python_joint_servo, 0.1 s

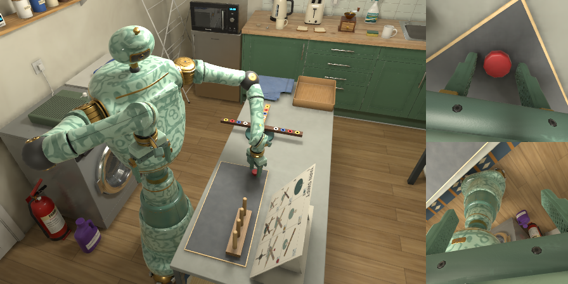R joints 119 48 -93 113 -110 123 -157, 371 -226 442, 0 0 -100, 0 -100 0, 110. L joints 74 51 -113 91 94 -64 135, 402 310 37, -2 1 -100, 95 -32 -2, 52. Torso joints 466. Base. Camera 994 -567 1127, -54 54 -65, 72 69 -3
right.servo_j([2.082, 0.841, -1.623, 1.968, -1.912, 2.154, -2.740])
right.gripper.move(0.110)
left.servo_j([1.298, 0.896, -1.977, 1.590, 1.634, -1.111, 2.354])
left.gripper.move(0.052)
torso.move(0.466)
base.move(0.000, 0.000, 0.000)

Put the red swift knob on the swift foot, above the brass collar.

left.servo_j([1.274, 0.881, -1.975, 1.565, 1.618, -1.087, 2.343])
